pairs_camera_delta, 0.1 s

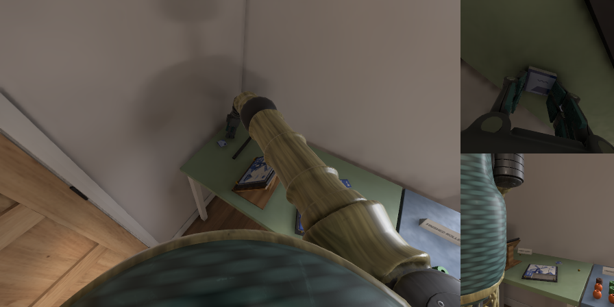R -2 -135 1219, -26 61 75, -1 77 -64, 49. Camera 883, 0 -64 -77

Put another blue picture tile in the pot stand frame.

position x=+0 y=-2 z=-2 rotation rx=+0.1 ry=+0.0 rz=+0.0 grip=-6
